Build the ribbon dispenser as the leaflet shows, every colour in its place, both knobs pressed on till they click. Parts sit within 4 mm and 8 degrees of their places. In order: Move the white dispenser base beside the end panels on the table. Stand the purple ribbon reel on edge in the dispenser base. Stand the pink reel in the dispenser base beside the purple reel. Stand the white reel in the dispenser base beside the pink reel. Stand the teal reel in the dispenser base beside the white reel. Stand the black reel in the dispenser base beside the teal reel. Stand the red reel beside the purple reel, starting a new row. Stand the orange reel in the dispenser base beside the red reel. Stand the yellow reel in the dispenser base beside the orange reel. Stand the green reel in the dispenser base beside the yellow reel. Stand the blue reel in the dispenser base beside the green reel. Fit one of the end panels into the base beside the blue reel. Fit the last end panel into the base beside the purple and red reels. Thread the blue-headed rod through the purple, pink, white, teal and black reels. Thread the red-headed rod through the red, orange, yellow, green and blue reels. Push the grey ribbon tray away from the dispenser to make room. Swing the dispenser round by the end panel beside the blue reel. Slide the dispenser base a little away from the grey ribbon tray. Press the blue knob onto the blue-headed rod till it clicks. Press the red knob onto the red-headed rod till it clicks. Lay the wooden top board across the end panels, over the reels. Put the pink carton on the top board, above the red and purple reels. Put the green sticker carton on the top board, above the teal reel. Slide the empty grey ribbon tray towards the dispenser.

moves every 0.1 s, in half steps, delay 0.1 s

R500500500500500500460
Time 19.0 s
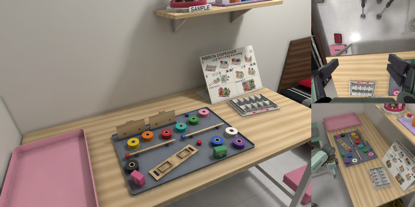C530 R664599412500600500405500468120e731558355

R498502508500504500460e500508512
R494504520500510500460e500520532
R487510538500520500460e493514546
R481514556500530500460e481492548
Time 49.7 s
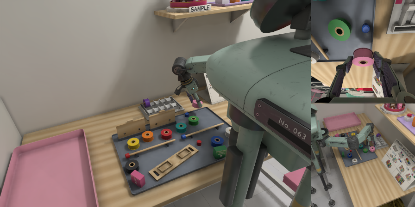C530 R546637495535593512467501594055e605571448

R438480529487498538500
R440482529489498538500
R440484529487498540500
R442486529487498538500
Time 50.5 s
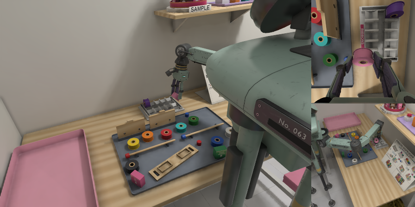C530 R520630507481598492464501593055e600584453

R440492529485498538500
R440494529485498538500
R440496529487498538500
R442496529487500538500
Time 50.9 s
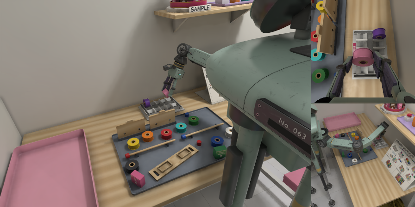C530 R507628513456588481463501593055e593592457

R442496529485500538500
R440498529485500538500
R442502527488500536500
R450510523490500532500
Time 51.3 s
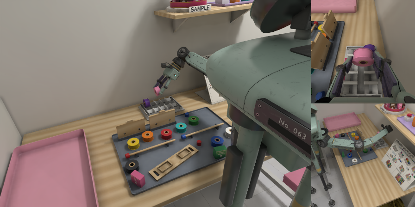C530 R495628519434570472462501592055e582600459

R460518519492500526500
R476522512494500516500
R490522506
hold
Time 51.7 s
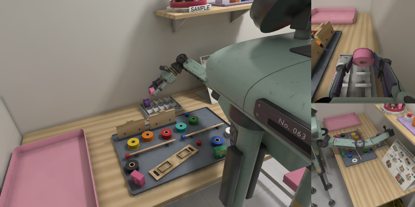C530 R488632522425557468461500592055e572606460

R500504500
hold
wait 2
R500510498
R500524498
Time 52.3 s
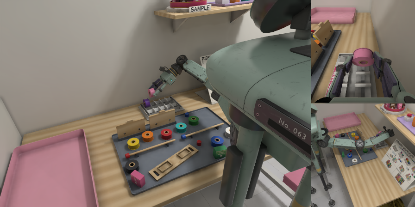C530 R488633523425558468461500592055e572606460

R500542500500498500500
R500552500
R498554498
R500546500
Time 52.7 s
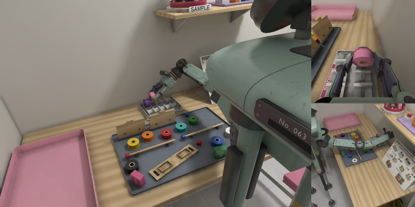C530 R488640522425557468460500592055e571610460

R500532500
R500518500500500500510
R500508500500500500508
hold
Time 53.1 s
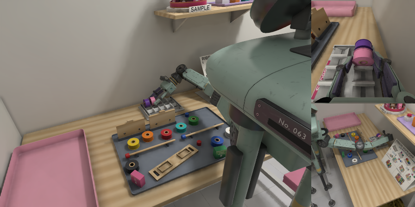C530 R488647522425557468460500592056e570613459

hold
hold
hold
R500486500
R502468500
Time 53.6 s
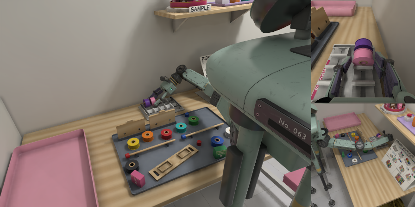C530 R488648522425558468461500592063e570613459

R506448494502500496500
R516436486502502492512
R534444470506504484500
R555462455510506474500
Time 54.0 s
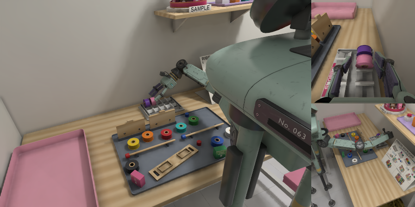C530 R489638521426560469461500592063e575609460

R569480441512506468500
R575492435512508464500
R577498431511508462500
R579500431511508462500
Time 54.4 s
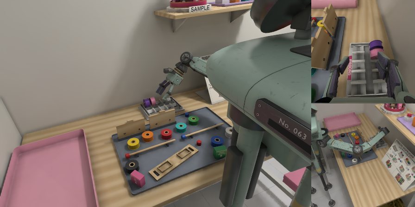C530 R502633510439577479466499594075e596605455

R579498433511506462500
R579498433511506460500
R579500431509508460500
R579502433509508460500
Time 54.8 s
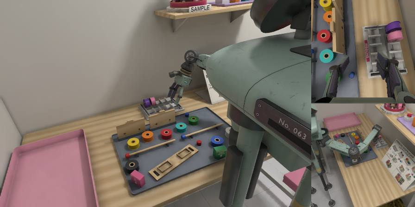C530 R518632496461592489472499596075e612595448

R581502433507508460500
R579502431507508460500
R579504433507508460500
R579506431507506460500
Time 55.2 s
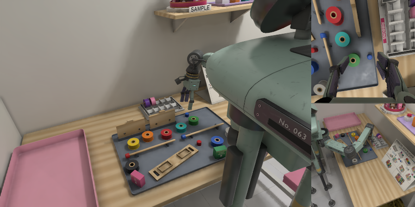C530 R535633482487599498478499598075e622583441

R579506433505508460500
R577508435505508460500
R579510433505508458500
R577510433503508460500
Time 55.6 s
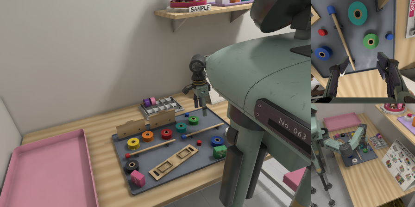C530 R551635468515599503484499599075e626572434

R577510433503508460500
R577514433503508460500
R573518439503508462500
R563520449500508468500
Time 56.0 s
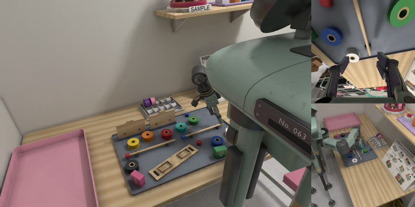C530 R568637453543590505489500599075e627563429

R540518469500504480500
R520516484500502490500
R510510494
hold
